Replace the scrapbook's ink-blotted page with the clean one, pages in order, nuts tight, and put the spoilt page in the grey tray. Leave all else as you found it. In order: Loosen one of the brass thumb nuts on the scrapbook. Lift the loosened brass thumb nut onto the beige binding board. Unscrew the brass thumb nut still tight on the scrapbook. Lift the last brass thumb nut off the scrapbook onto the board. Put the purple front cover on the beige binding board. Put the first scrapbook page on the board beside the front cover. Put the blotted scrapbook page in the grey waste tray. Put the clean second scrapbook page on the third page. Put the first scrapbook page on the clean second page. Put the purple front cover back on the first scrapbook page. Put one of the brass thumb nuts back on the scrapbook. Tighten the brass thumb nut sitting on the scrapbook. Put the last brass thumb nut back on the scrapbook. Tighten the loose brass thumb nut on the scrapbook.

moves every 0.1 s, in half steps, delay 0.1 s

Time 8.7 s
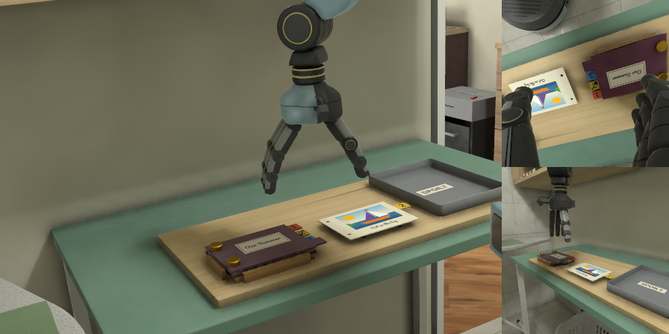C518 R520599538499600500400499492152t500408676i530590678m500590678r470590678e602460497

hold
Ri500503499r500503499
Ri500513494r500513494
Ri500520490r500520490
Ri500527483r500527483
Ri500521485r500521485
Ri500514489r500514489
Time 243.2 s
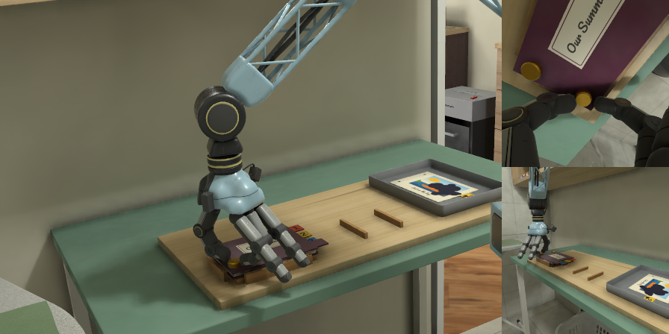C518 R479630514500600500581500441023t500476658i530625657m500522660r470625657e572491521

Rm500495500
Rm500495500
Rm500495500
Rt500502500m500499500
R500500500t500505498i500498501m500495497r500498502
Rt500510496i500495504m500487493r500495505
Rt500513493i500493506m500480487r500492507
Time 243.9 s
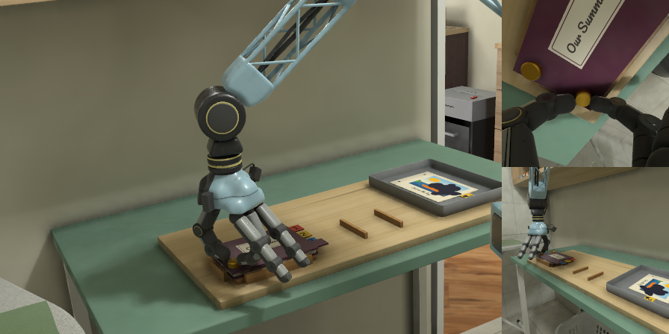C518 R479630514500600500581500441018t500475658i530624658m500516660r470625657e572491521

Rt500514493i500492506m500479486r500492507
Rt500515493i500492506m500477486r500492506
Ri500492506r500492506
Ri500511491r500507494
Ri500512490r500508493
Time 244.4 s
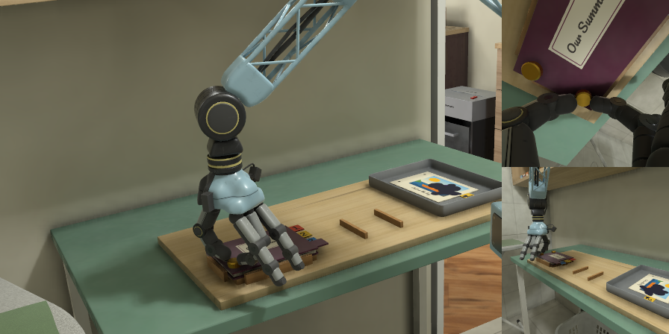C518 R479630514500600500581501441017t500476658i530613666m500516660r470613667e572491521

hold
Ri500505495r500508493
hold
hold
hold
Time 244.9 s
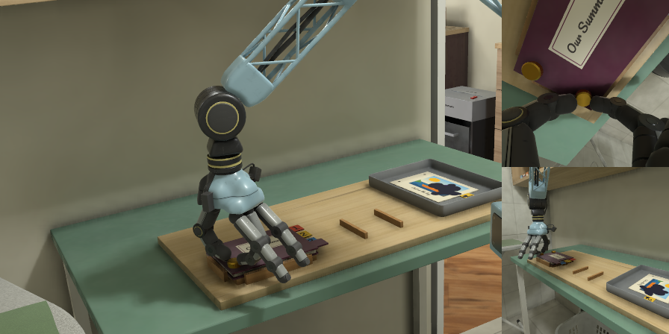C518 R479630514500600500581501441017t500477658i530625656m500516661r470625657e572491521

hold
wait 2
R500502500500540500500
R500502500500582500500
R502502501500604500500
R502502501500606500500
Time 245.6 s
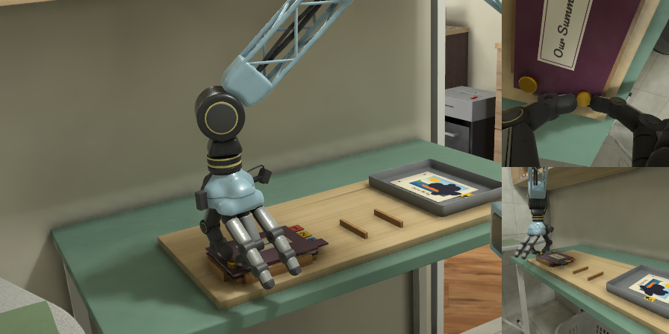C518 R479630513500600500555501417017t500477658i530626655m500516661r470626656e571490517

R502502501500606500500e480480448
R502502501500606500500
R502502501500604500500
R503502503500604500500
R504502502500606500500
